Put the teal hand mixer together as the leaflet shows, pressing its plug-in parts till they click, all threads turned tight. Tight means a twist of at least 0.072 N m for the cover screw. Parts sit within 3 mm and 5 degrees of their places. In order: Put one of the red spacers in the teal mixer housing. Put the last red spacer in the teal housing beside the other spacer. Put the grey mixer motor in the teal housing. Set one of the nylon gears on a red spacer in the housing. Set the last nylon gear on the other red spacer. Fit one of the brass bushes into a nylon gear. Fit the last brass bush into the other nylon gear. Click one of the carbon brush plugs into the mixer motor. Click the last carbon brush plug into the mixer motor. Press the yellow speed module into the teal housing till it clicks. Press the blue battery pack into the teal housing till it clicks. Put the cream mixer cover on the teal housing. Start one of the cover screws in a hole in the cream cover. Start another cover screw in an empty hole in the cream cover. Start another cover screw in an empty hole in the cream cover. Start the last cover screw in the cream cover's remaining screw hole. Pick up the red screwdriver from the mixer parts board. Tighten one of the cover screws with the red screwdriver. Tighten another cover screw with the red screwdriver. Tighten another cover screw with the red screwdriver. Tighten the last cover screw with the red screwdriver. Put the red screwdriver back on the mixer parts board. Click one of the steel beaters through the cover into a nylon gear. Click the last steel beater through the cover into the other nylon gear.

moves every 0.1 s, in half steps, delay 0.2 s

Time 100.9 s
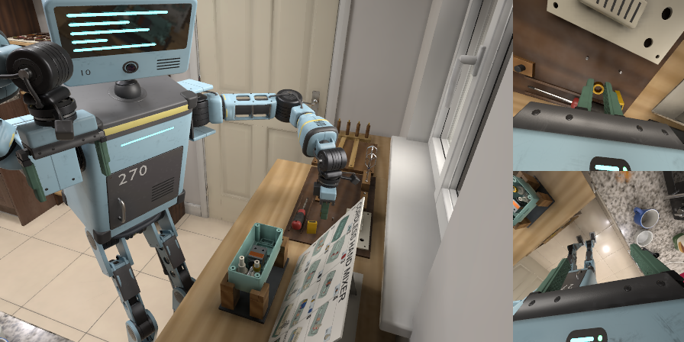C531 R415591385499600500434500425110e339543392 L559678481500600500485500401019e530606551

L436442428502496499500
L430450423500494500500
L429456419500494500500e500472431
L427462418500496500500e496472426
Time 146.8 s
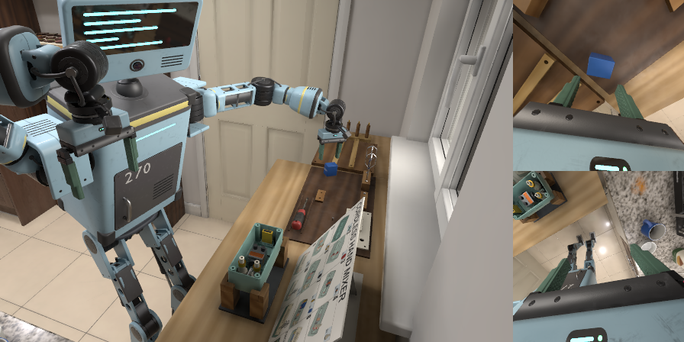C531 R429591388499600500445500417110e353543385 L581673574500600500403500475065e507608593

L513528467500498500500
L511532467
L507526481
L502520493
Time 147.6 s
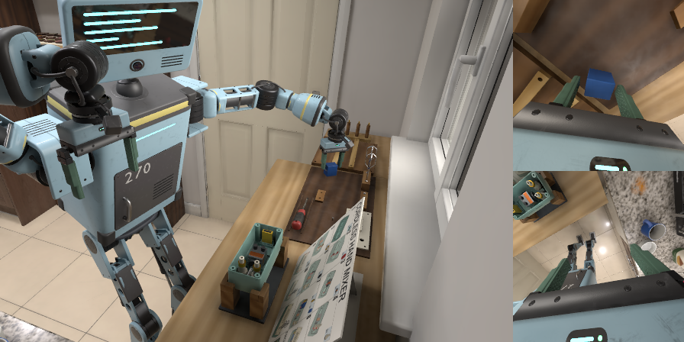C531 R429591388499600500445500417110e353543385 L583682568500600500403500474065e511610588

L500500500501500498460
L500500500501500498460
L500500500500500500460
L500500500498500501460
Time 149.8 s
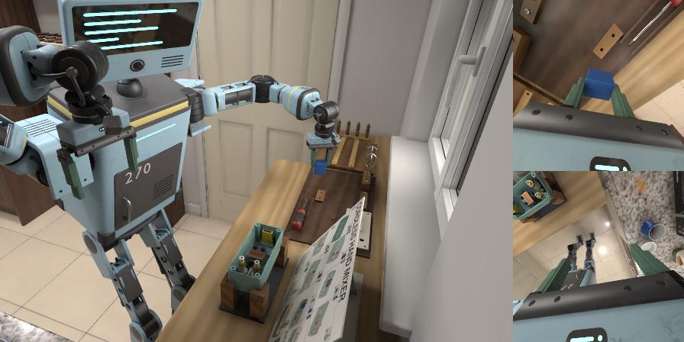C531 R429591388499600500445500417110e353543385 L562663538501600500401501485045e507605592

L432468402499510502500
L433470403499510502500e529478451
L430472402500510500500
L430472402500510500500
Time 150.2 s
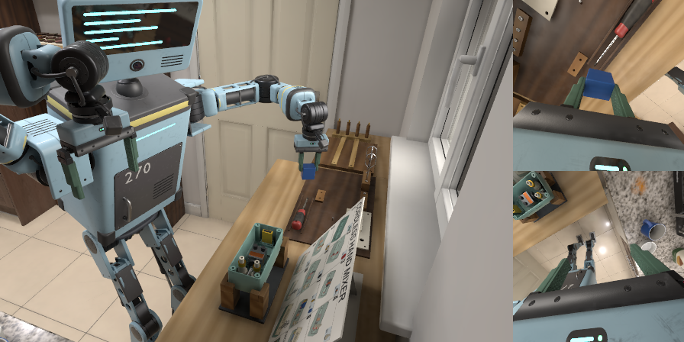C531 R429591388499600500445500417110e353542385 L548656516500600500400500492045e512603586

L432472402499510502500
L432474402498508501500
L432478402500508500500e526476415
L433480403500510500500e521476406
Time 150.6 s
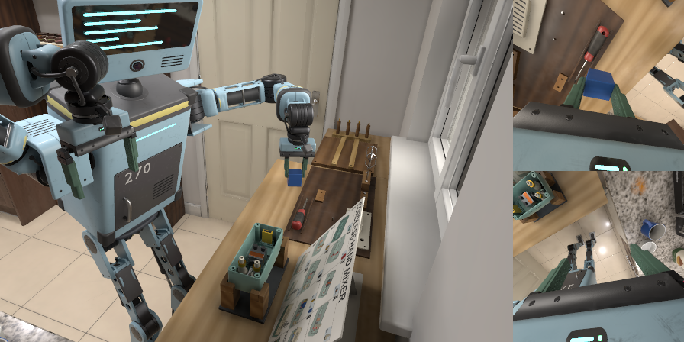C531 R429591388499600500445500417110e353543385 L533650494500600500400500499045e519598572

L436482409500510500500e516482407
L449488428e508486424
L464496450498504501500e503490449
L482498474
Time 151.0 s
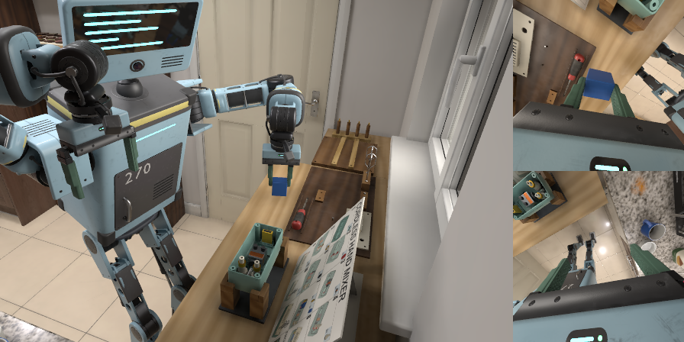C531 R429591388499600500445500417110e353543385 L519646474501600501400501506045e524594553

hold
hold
hold
B500500499
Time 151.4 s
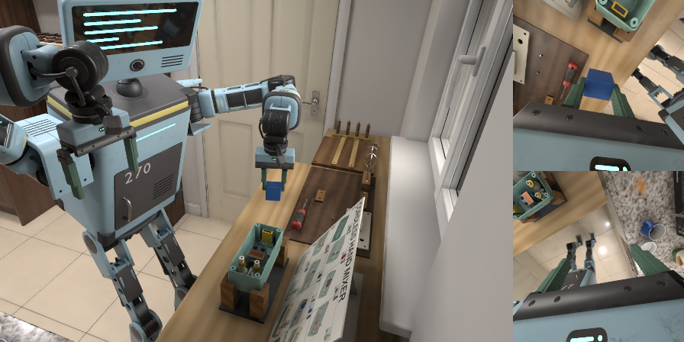C531 R429591388499600500445500417110e353543385 L515645469501600500400501507045e524592546

B501502490
B502506473
B503511455
B504513444
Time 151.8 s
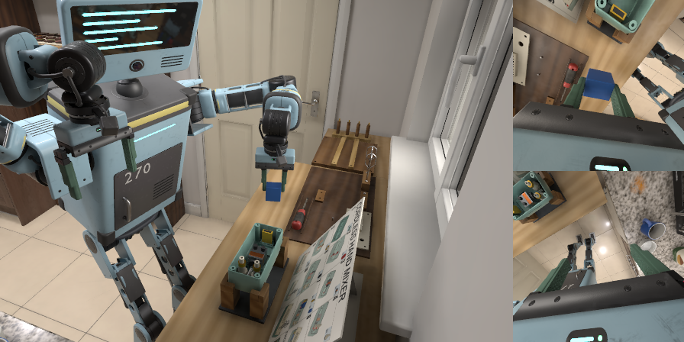C531 R427591388499600500443500418110e352543386 L515645467501600500400501509045e525592545

B504514440
B504513443
B503511454
B502507471
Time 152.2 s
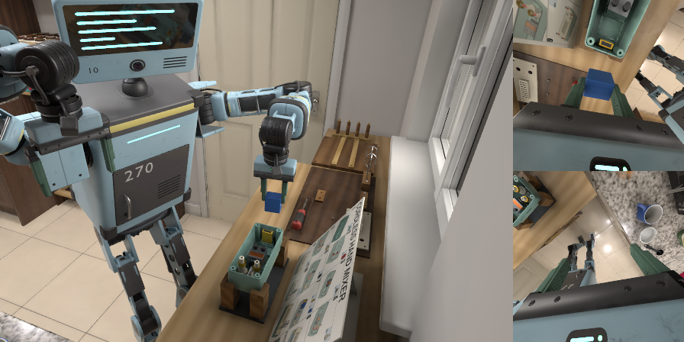C531 R415591389499600500430500428110e340543398 L514645452500600500403500526045e536592528

B501502488
hold
hold
hold
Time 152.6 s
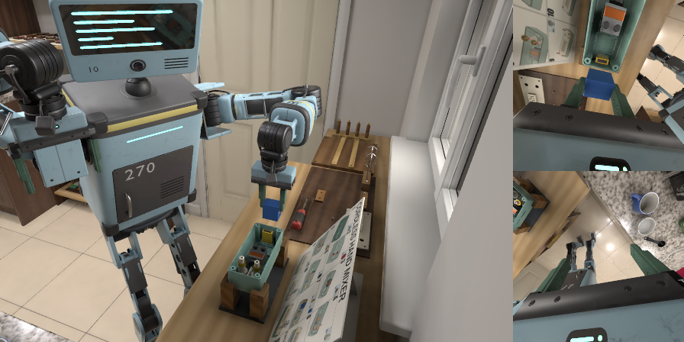C531 R409591390499600500425500434110e334543406 L513645445500600499406500533045e542592516

hold
hold
hold
hold
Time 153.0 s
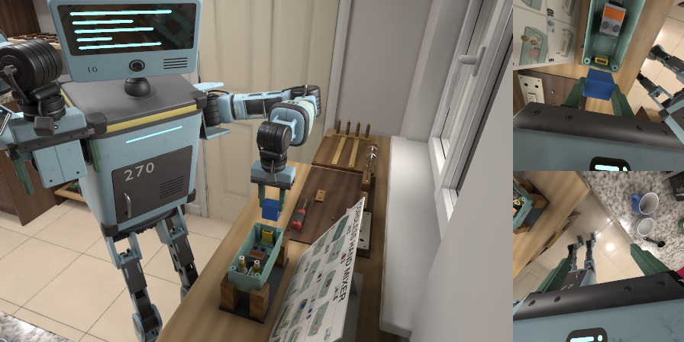C531 R409591390499600500425500434110e334543406 L513645445500600499406501533045e541592517

L490508476
L482514453
L478516448500502500500
L482514453500502500500
L484512463
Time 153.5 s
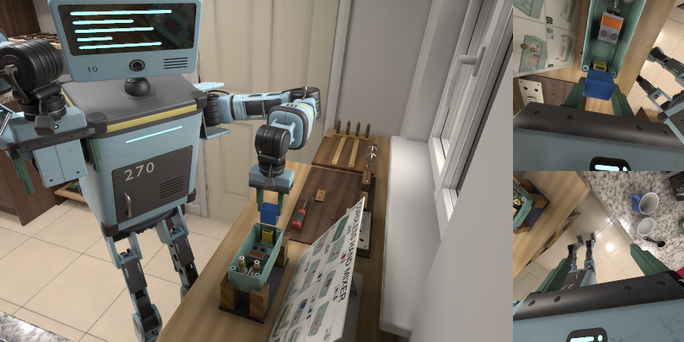C531 R409591390499600500425500434110e334543406 L511647440500600500406500533045e540593511

L489512472
L495526485
L498544494
L500552500
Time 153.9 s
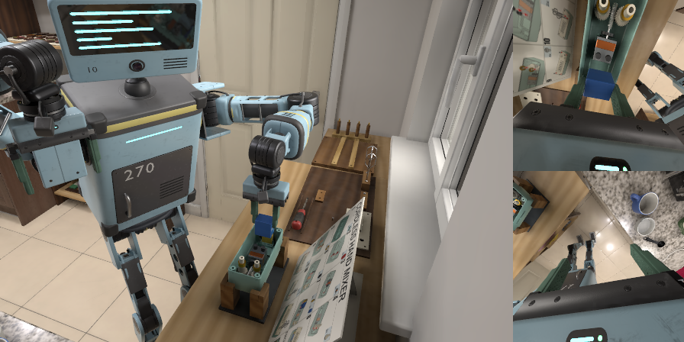C531 R409591389499600500425500434110e334543406 L508650431500600500406500534045e537594502

L500550500
L500544500
L498536501
L500520500
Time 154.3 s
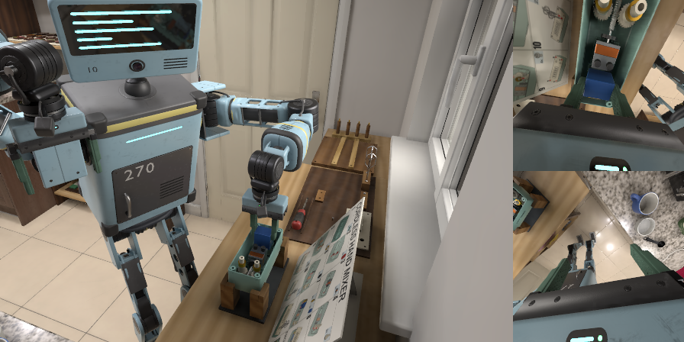C531 R409591389499600500425500434110e334543406 L507659431500600500406500534045e538600501

hold
hold
hold
L501514502
